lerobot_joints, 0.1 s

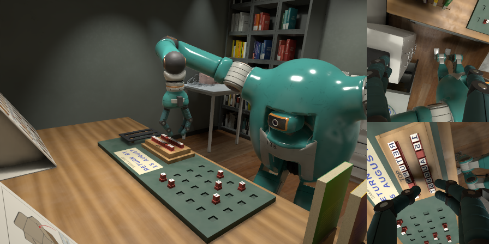R joints 145 98 -113 127 -71 81 78, 392 -298 101, -7 1 -100, -89 44 7, 24, tips 0 -21 146, 12 20 147, -12 20 147. L joints 150 97 -72 118 -46 115 -26, 329 277 321, 0 -1 -100, -1 -100 1, 126, tips 0 75 145, 12 -74 147, -12 -74 147. Torso joints 366. Base. Camera 1002 219 376, -75 -60 -29, -63 77 4
{"right_j1.pos": 145.3, "right_j2.pos": 98.5, "right_j3.pos": -112.9, "right_j4.pos": 126.8, "right_j5.pos": -70.7, "right_j6.pos": 81.2, "right_j7.pos": 77.9, "right_grip.pos": 19, "right_thumb_x.pos": 0.0, "right_thumb_y.pos": -21.4, "right_thumb_z.pos": 145.8, "right_index_x.pos": 11.5, "right_index_y.pos": 19.7, "right_index_z.pos": 146.7, "right_middle_x.pos": -11.5, "right_middle_y.pos": 20.0, "right_middle_z.pos": 146.5, "left_j1.pos": 150.2, "left_j2.pos": 96.6, "left_j3.pos": -72.5, "left_j4.pos": 118.1, "left_j5.pos": -46.3, "left_j6.pos": 114.8, "left_j7.pos": -25.6, "left_grip.pos": 100, "left_thumb_x.pos": 0.0, "left_thumb_y.pos": 75.1, "left_thumb_z.pos": 145.4, "left_index_x.pos": 11.5, "left_index_y.pos": -74.0, "left_index_z.pos": 146.5, "left_middle_x.pos": -11.5, "left_middle_y.pos": -74.1, "left_middle_z.pos": 146.5, "t1.pos": 366.3, "forward.pos": 0.0, "left.pos": 0.0, "turn_left.pos": 0.0}

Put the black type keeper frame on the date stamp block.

{"right_j1.pos": 144.3, "right_j2.pos": 101.6, "right_j3.pos": -111.9, "right_j4.pos": 125.8, "right_j5.pos": -71.8, "right_j6.pos": 83.9, "right_j7.pos": 63.5, "right_grip.pos": 19, "right_thumb_x.pos": 0.0, "right_thumb_y.pos": -21.3, "right_thumb_z.pos": 145.9, "right_index_x.pos": 11.5, "right_index_y.pos": 19.7, "right_index_z.pos": 146.8, "right_middle_x.pos": -11.5, "right_middle_y.pos": 19.6, "right_middle_z.pos": 146.6, "left_j1.pos": 150.2, "left_j2.pos": 96.6, "left_j3.pos": -72.5, "left_j4.pos": 118.0, "left_j5.pos": -46.3, "left_j6.pos": 114.8, "left_j7.pos": -25.6, "left_grip.pos": 100, "left_thumb_x.pos": 0.0, "left_thumb_y.pos": 75.2, "left_thumb_z.pos": 145.4, "left_index_x.pos": 11.5, "left_index_y.pos": -74.0, "left_index_z.pos": 146.5, "left_middle_x.pos": -11.5, "left_middle_y.pos": -74.1, "left_middle_z.pos": 146.5, "t1.pos": 366.3, "forward.pos": 0.1, "left.pos": 0.0, "turn_left.pos": 0.0}
